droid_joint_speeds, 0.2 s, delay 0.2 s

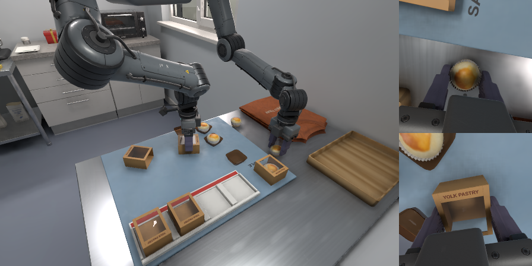R joints 50 21 -107 100 -64 -42 116, 245 -67 48, 0 0 -100, 75 -66 0, 69. L joints 18 2 -11 63 -29 -78 -66, 505 168 28, 0 0 -100, -97 25 0, 46. Torso joints 602. Base. Camera 688 -473 532, -55 58 -59, 72 69 1

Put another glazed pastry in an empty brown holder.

[0.10, 0.05, 0.13, 0.26, -0.33, 0.02, 0.30, 0.29, -0.08, -0.07, 0.17, 0.32, -0.14, -0.29, 0.03, 0.55, 0.000, 0.000, 0.000, 0.00]
